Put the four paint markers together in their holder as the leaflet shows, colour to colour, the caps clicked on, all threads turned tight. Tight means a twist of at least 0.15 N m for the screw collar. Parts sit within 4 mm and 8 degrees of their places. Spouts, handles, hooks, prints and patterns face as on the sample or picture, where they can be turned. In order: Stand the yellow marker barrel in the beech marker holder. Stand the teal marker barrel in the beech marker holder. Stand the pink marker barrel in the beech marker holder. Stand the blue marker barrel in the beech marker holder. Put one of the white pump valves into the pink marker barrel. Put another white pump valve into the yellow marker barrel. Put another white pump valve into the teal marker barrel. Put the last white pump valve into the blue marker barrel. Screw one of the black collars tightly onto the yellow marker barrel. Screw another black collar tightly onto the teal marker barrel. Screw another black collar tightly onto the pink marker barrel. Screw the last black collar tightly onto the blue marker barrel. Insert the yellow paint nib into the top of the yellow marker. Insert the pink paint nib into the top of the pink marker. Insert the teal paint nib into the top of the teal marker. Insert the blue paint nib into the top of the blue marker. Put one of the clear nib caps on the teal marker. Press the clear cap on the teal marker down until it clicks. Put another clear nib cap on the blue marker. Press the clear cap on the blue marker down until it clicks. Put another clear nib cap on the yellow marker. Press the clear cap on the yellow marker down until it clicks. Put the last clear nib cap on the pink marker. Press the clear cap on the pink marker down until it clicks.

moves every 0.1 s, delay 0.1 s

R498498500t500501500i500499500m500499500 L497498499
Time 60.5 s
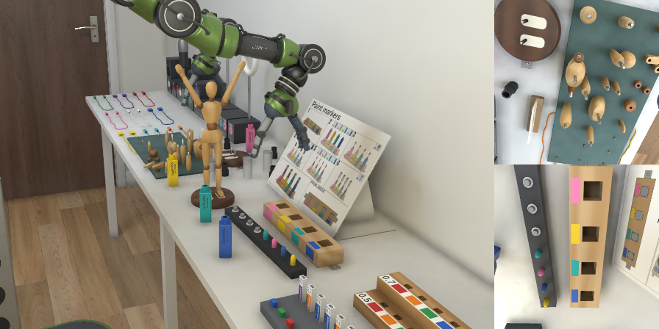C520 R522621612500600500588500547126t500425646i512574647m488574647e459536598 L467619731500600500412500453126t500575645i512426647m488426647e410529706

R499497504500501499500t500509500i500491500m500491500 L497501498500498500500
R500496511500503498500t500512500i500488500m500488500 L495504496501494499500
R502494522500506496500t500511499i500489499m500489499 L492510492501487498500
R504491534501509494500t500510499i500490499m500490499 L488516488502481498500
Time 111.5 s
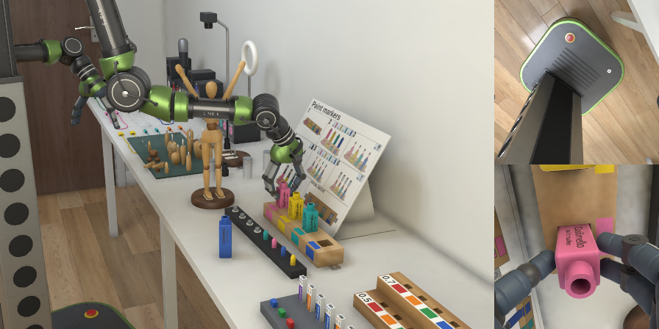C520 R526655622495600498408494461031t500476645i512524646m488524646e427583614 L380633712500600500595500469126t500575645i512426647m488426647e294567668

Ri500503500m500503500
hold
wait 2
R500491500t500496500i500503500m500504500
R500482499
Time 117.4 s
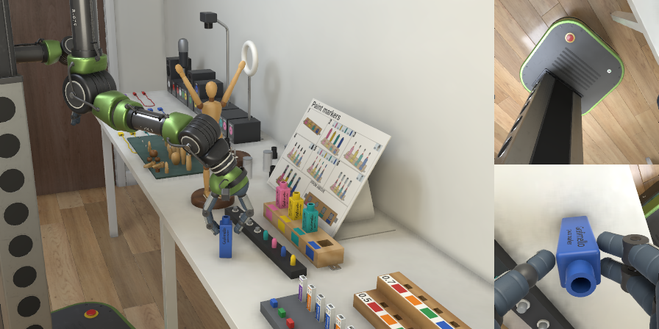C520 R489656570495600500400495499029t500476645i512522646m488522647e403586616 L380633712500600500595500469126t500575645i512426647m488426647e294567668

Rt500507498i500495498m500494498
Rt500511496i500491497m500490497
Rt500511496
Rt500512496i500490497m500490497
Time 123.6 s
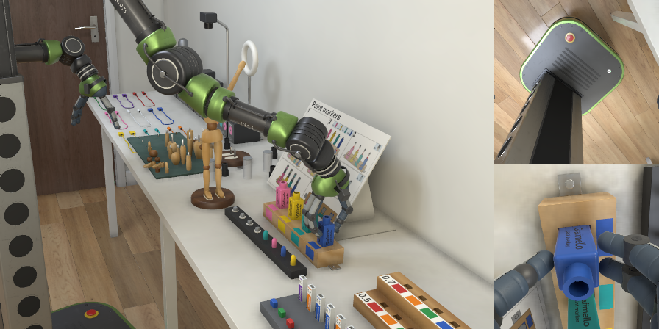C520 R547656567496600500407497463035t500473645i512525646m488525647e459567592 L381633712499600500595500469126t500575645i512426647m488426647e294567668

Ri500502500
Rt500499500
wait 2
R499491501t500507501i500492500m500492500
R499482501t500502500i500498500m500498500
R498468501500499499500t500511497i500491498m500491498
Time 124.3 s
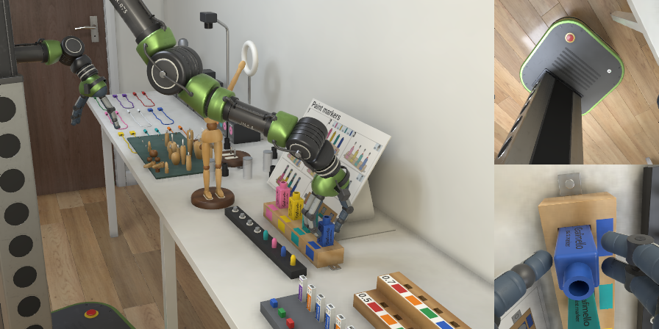C520 R548655567496600500407497463036t500473645i512526646m488526647e459567592 L381633712500600500595500469126t500575645i512426647m488426647e294567668

R494459503500497499500t500505500i500495500m500495500
R480460512501491499500t500500501
R463467522501485499500t500507498i500494498m500494498
R448481530501481499500t500519492i500487495m500486495
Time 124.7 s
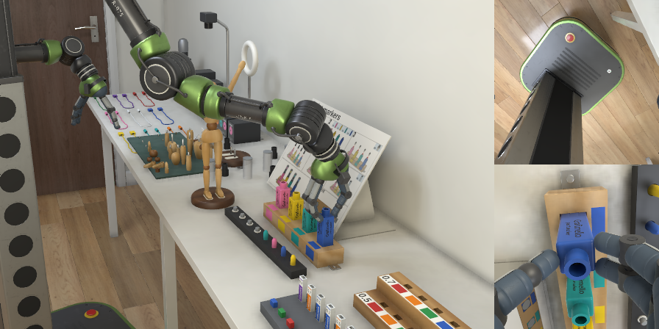C520 R545643569498600500409498458027t500477646i512521647m488521647e449574595 L381633712499600500595501469126t500575645i512426647m488426647e294567668

R441493535501480499500t500527487i500480492m500482492
R440505537501481500500t500524488i500479491m500485494
R441513538501481500500t500524489i500476490m500483493
R444521537501481500500t500523490i500475490m500482493
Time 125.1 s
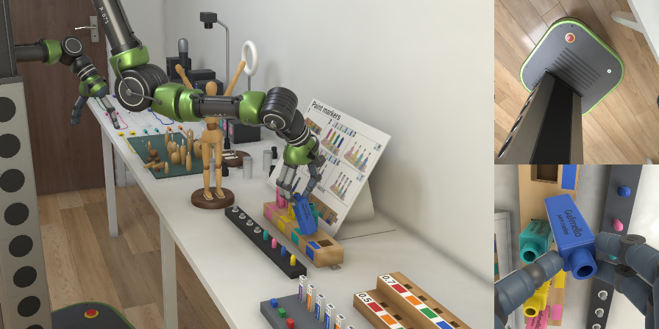C520 R527641580499600500420499440021t500482643i512522646m488518646e432582603 L380633712499600500595500469126t500575645i512426647m488426647e294567668

R447526536501482500500
R456531530500483499500
R466533523500486499500
R479530514
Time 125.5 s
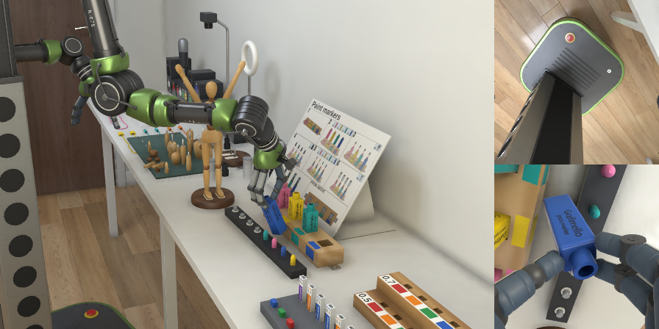C520 R512648590499600500432500426021t500482643i512522646m488518646e421585608 L380633712500600500595500469126t500575645i512426647m488426647e294567668

R489526508500495500500
R495518503500498501500t500518493i500476490
Rt500518492i500478492m500485493
hold
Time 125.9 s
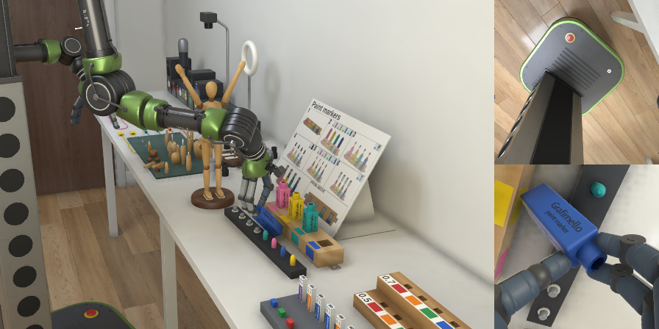C520 R507655594501600500439501421014t500487641i512522646m488515645e416585609 L380633712500600500595500469126t500575645i512426647m488426647e294567668

hold
R498509505
R494507512
R489504522501500503500
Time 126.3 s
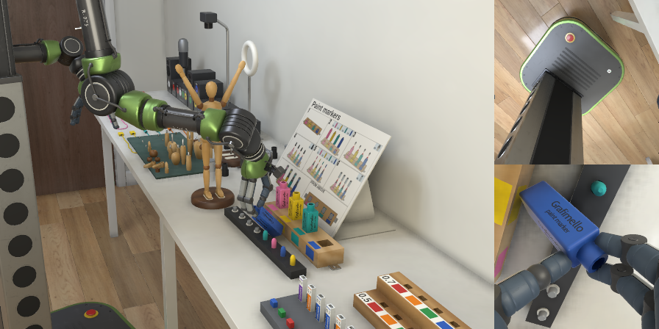C520 R507655594502600500439501421014t500487640i512522646m488515645e416585610 L380633712500600500595500469126t500575645i512426647m488426647e294567668

R485501531501500503500
R481498540501500503500
R479497545
R480503542501501502500m500488495
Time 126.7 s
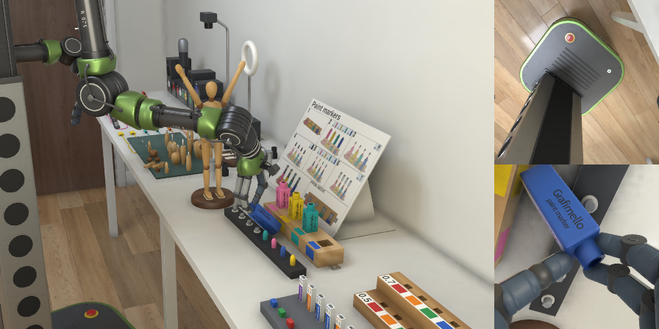C520 R503655602500600499439499421012t500488641i512522645m488512644e411586612 L381633712500600500595500469126t500575645i512426647m488426647e294567668

R483511533
R489517520t500516493m500489495
R495518510t500515494i500478493
Rt500514495i500479494m500489495
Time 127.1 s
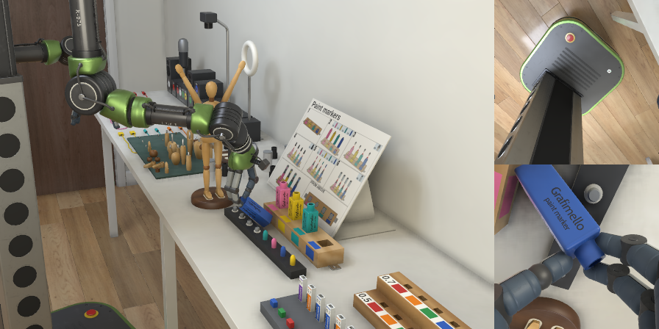C520 R498657614499600500438499421012t500488641i512522645m488512645e404586614 L380633712500600500595500469126t500575645i512426647m488426647e294567668

R500510501t500513495m500490495
Rt500512495i500479494m500491495
Rm500492496
Rt500511496m500499500
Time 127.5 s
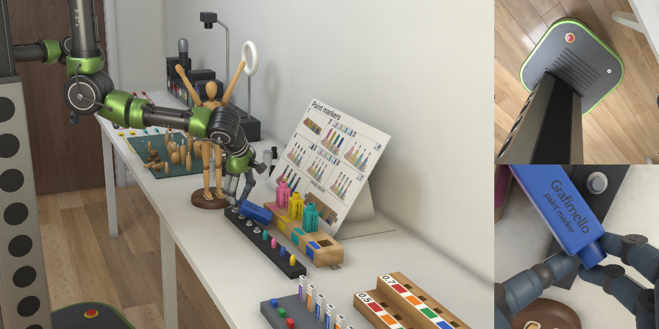C520 R496660615498600500438499422008t500490641i512524646m488506642e404586614 L380633712500600500595500469126t500575645i512426647m488426647e294567668

Rt500509497i500479494m500501501
Rt500508497i500480494m500502501
R504500498t500507498m500503502
R503498498t500506498i500481495
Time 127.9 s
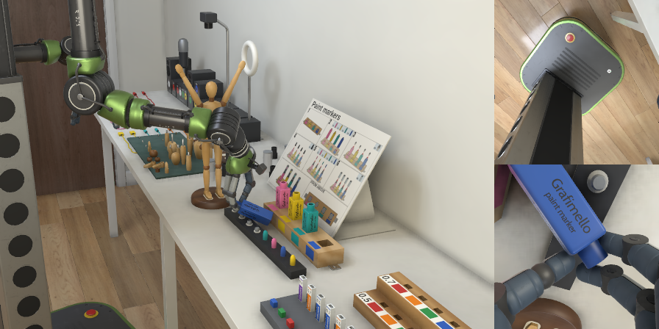C520 R496660615498600500438499422008t500490641i512524647m488506642e404586614 L380633712500600500595500469126t500575645i512426647m488426647e294567668

R503494498t500505499i500482495m500504502
R502490498t500504499i500483495
R502486499t500503499i500484495m500505502
R500484499i500486496m500501500
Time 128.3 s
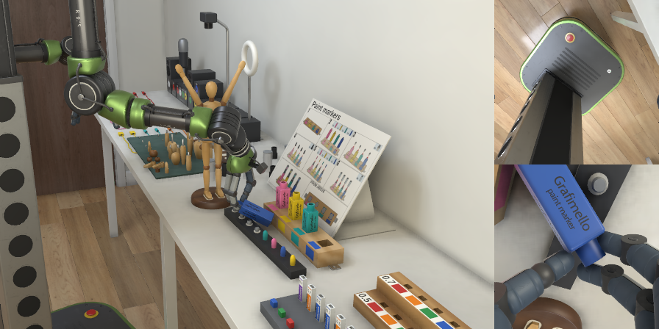C520 R497658615498600500438499421009t500489643i512520646m488509644e404586614 L380633712500600500595500469126t500575645i512426647m488426647e294567668

R498482499t500503499i500491498m500501500
R497481499t500502500i500493499
R497481499t500502500i500495499m500502501
R497482499t500501500i500496499m500503501
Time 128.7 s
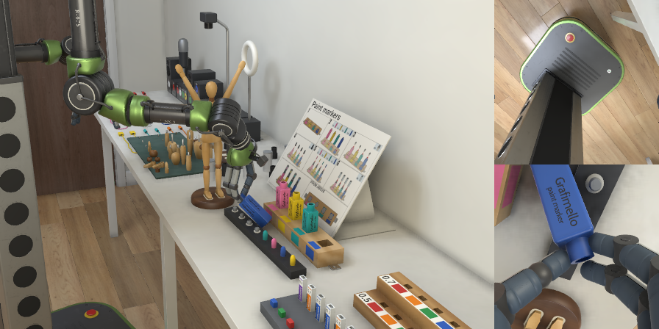C520 R497653615498600500438499421010t500487643i512517646m488510644e403586614 L380633712500600500595500469126t500575645i512426647m488426647e294567668

R497483498t500501500i500497499m500503501
R496484498t500499500i500498499m500503501
R496486499i500498500
R497488499t500499501i500499500
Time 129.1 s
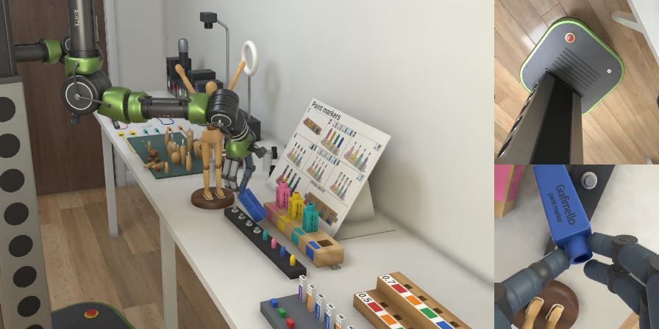C520 R496647614498600500438499422013t500485644i512517646m488513645e401585614 L380633712500600500595500469126t500575645i512426647m488426647e294567668

R497491499m500501501
R498494499
hold
Rt500499500m500501500
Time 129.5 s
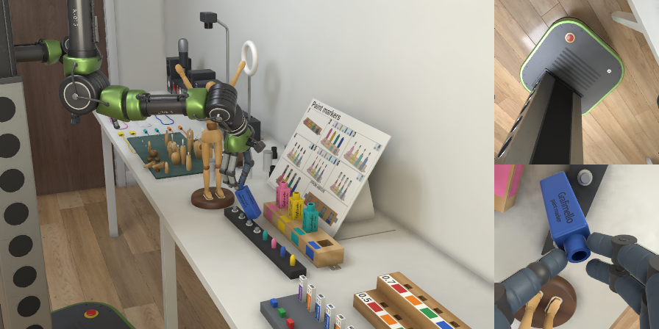C520 R495645614498600500438499422014t500484645i512516647m488515646e400585614 L380633712500600500595500469126t500575645i512426647m488426647e294567668

Rt500501500i500498500m500499500
Rt500499500i500499500m500501500
hold
Ri500501500
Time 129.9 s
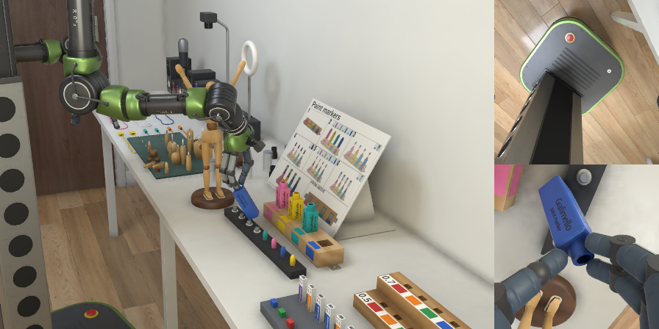C520 R495645614498600500438499422014t500484645i512515647m488515646e400585614 L380633712500600500595500469126t500575645i512426647m488426647e294567668

hold
R500500500t500499500m500501500
R501500500
hold
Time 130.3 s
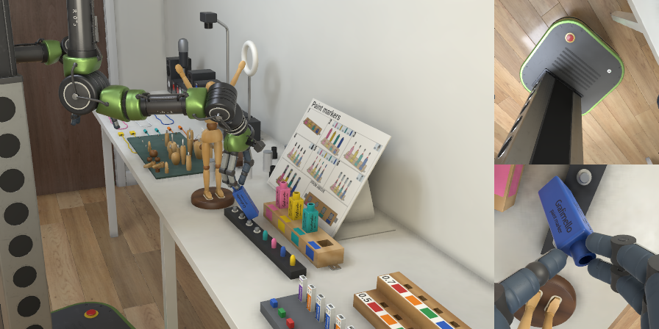C520 R495645614498600500438499422016t500483645i512516647m488516647e400585614 L380633712500600500595500469126t500575645i512426647m488426647e294567668

hold
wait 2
R500500500
R501500500
R502499500500502500500
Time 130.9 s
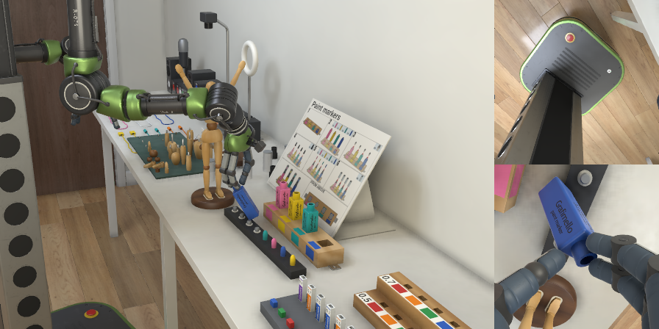C520 R495645614498600500438499422017t500482645i512516647m488517647e401585614 L380633712500600500595500469126t500575645i512426647m488426647e294567668

R503499499500504500500
R503498499500507500500
R504498498500509500500
R504498497500512501500
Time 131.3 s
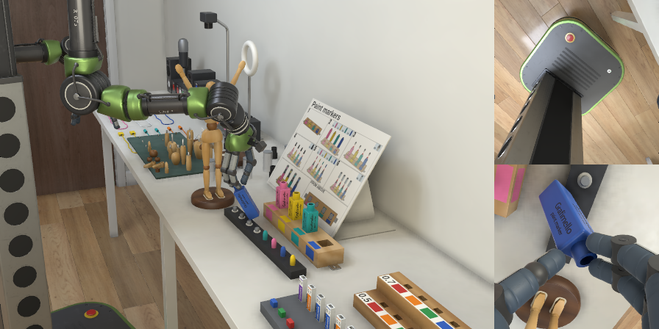C520 R496644613498600500433499426017t500482645i512516647m488517647e401585614 L380633712500600500595500469126t500575645i512426647m488426647e294567668

R505498497500514501500
R505498496500516501500
R505498497500517501500
R504498496500517500500
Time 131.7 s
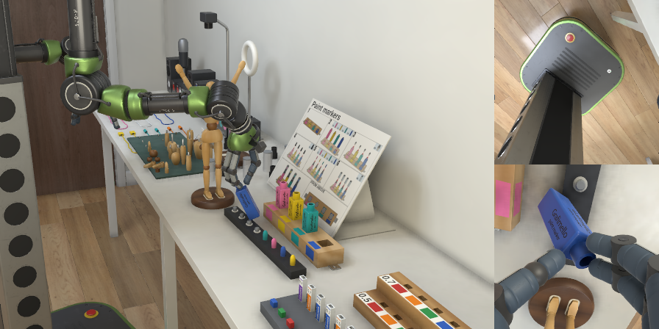C520 R498644612497600501423498436017t500482645i512516647m488517647e401585614 L380633712500600500595500469126t500575645i512426647m488426647e294567668

R504498497500517500500
R504498497499516500500
R504498497499514501500
R503498497499512500500
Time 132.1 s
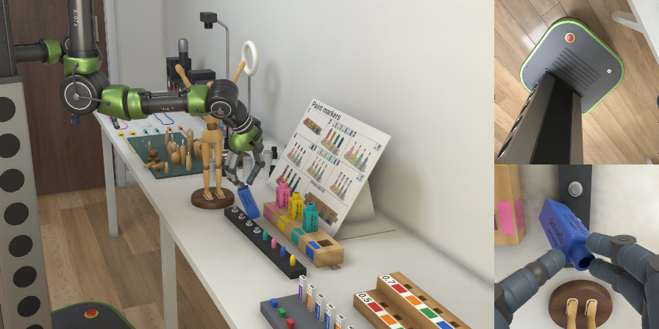C520 R499643611496600501413497451017t500482645i512516647m488517647e401585614 L380633712500600500595500469126t500575645i512426647m488426647e294567668

R502499498500509500500
R501499499500507500500
R500500499
hold
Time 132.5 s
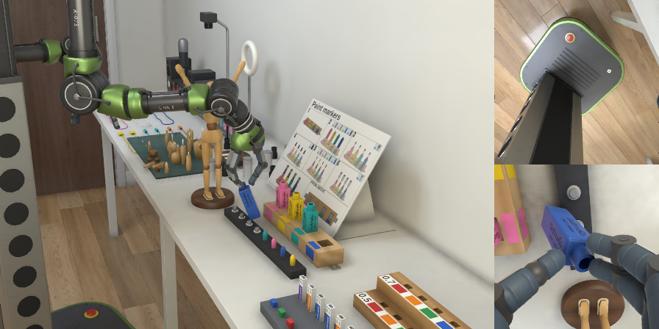C520 R500643611496600502408497461017t500482645i512516647m488517647e401585614 L380633712500600500595500469126t500575645i512426647m488426647e294567668

hold
hold
R500499500500500501500
R501499500
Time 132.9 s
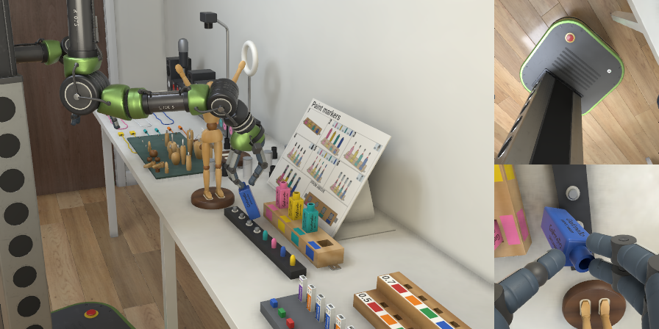C520 R500643611496600502408497461017t500482645i512516647m488517647e401585614 L380633712500600500595500469126t500575645i512426647m488426647e294567668

R502499500500500502500
R503499500500500503500
R505499500500500504500
R506499500500500505500
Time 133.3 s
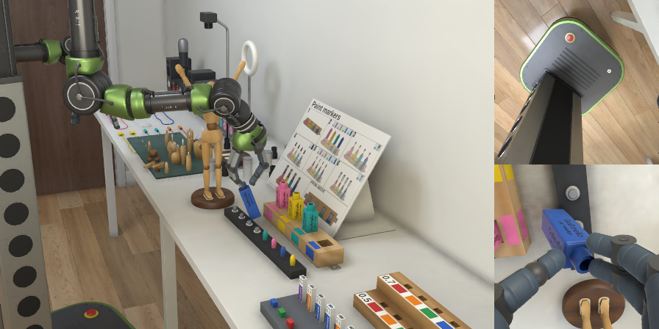C520 R501643611493600502408494461017t500482645i512516647m488517647e402586614 L380633712500600500595500469126t500575645i512426647m488426647e294567668

R506499500500500506500
R505499501500500506500
R505499501500500505500
R505499501500500504500
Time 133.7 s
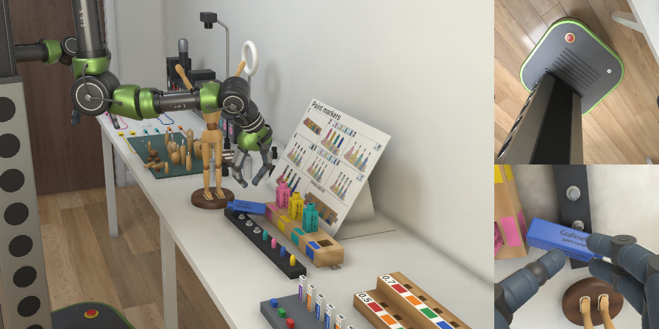C520 R503642611487599502408489461017t500482645i512516647m488517647e408586613 L380633712500600500595500469126t500575645i512426647m488426647e294567668

R504499500499500504500
R503499500
hold
hold
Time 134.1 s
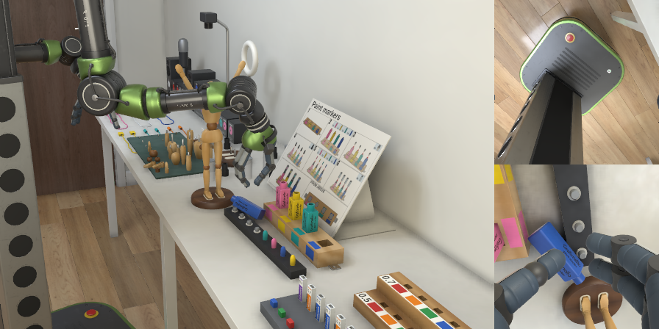C520 R504642611483599501409485462017t500482645i512516647m488517647e412586613 L380633712500600500595500469126t500575645i512426647m488426647e294567668

hold
R499500502500498500500t500496500i500505500m500504500
R499502504500497501500t500487500i500513500m500513500
R499504508499494501500t500487500i500513500m500513500
R498506512499491502500
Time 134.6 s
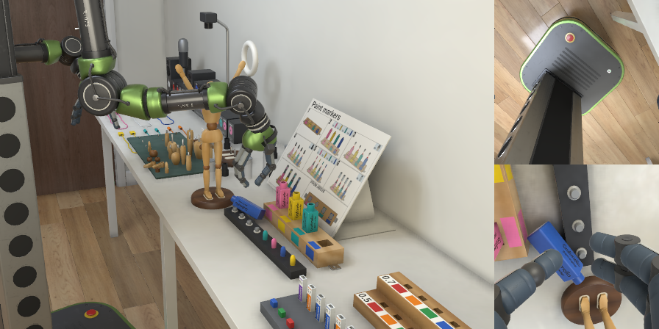C520 R504643611482598501410484460026t500478645i512521647m488521647e412586613 L380633712500600500595500469126t500575645i512426647m488426647e294567668

R498509516498488502500
R497511519498485503500i500502500
R497512522497483503500
R497513524497482503500
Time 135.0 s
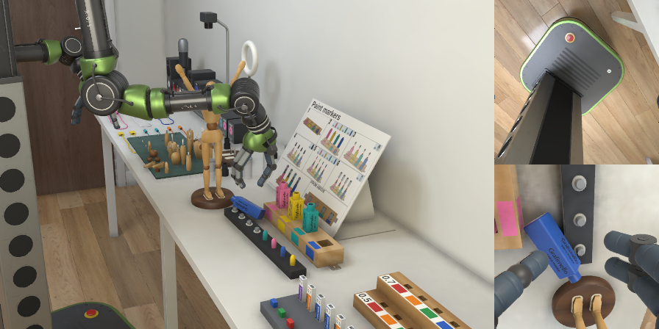C520 R504645616480598497415481450044t500469645i512530647m488530647e414585613 L380633712500600500595500469126t500575645i512426647m488426647e294567668

R496514524497482503500
R496514524497481504500
R496513524497482504500
R497512523497483503500
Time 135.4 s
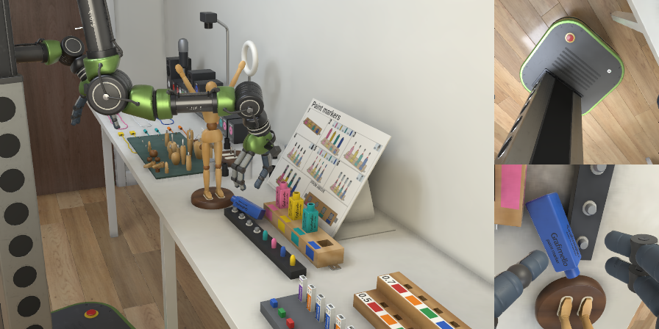C520 R503650623478597489428476435045t500469645i512530647m488530647e416585613 L380633712500600500595500469126t500575645i512426647m488426647e294567668

R497511520498485503500
R498509517498487502500
R497507513499490502500
R498505509499493501500
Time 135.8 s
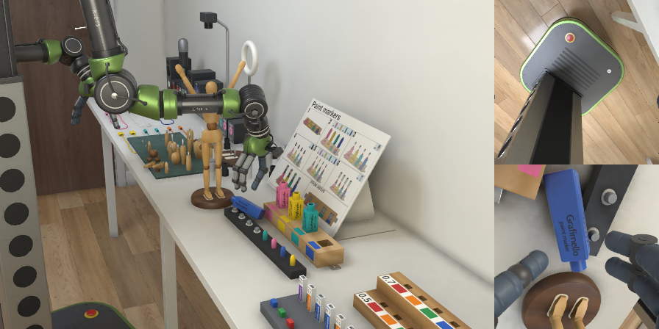C520 R502654630477595481443471423045t500469645i512530647m488530647e420585615 L380633712500600500595500469126t500575645i512426647m488426647e294567668

hold
R499501502500498500500
hold
hold
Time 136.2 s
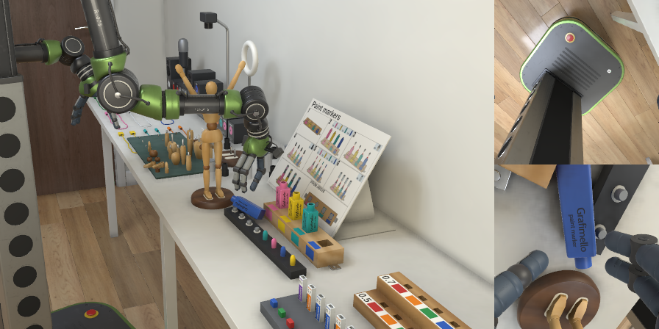C520 R502655632477595479447470421045t500469645i512530647m488530647e421585615 L380633712500600500595500469126t500575645i512426647m488426647e294567668

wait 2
R499501499
R499504499
R497508498
R496511497500499501500
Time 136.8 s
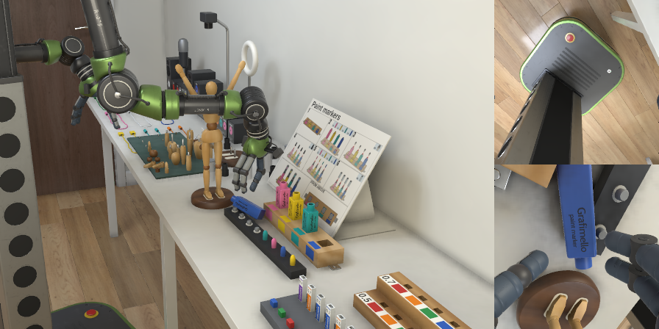C520 R501656632477595479447470421045t500469645i512530647m488530647e421585615 L380633712500600500595500469126t500575645i512426647m488426647e294567668

R495514495
R495516495
R495517495
R495516495499500501500
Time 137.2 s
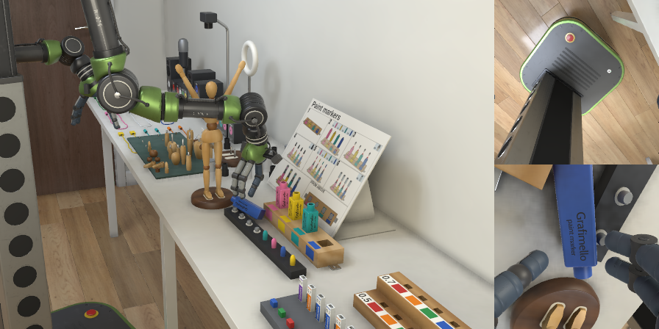C520 R500660631477595479448470420045t500469645i512530647m488530647e421585615 L380633712500600500595500469126t500575645i512426647m488426647e294567668

R496513496
R498509497
hold
hold
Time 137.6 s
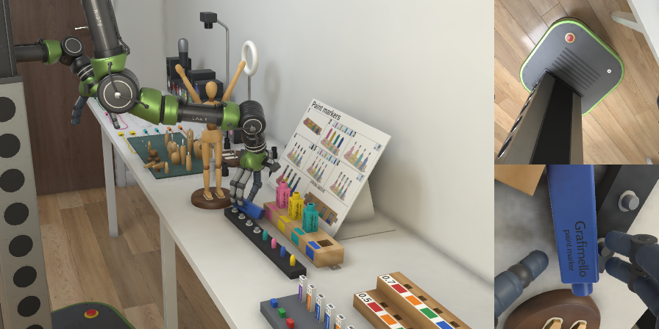C520 R499665629476595478448468420045t500469645i512530647m488530647e421585615 L380633712500600500595500469126t500575645i512426647m488426647e294567668

R499500500
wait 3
Rt500504500i500496500m500496500
Rt500512500i500488500m500488500
Rt500512500i500488500m500488500
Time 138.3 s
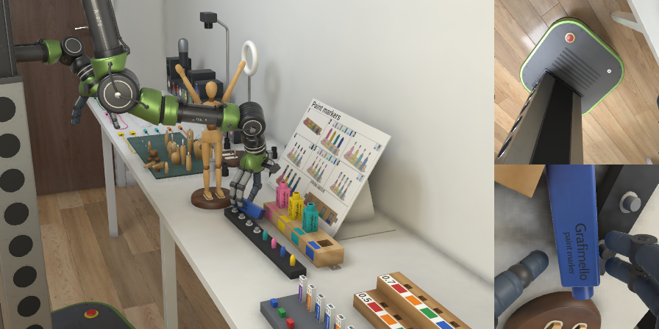C520 R499665629476595478448468420043t500469645i512530647m488530647e421585615 L380633712500600500595500469126t500575645i512426647m488426647e294567668

Rt500502499i500498499m500498499
Rt500505498i500496498m500496498
Rt500511496i500492497m500493497
Rt500512496i500490497m500491497
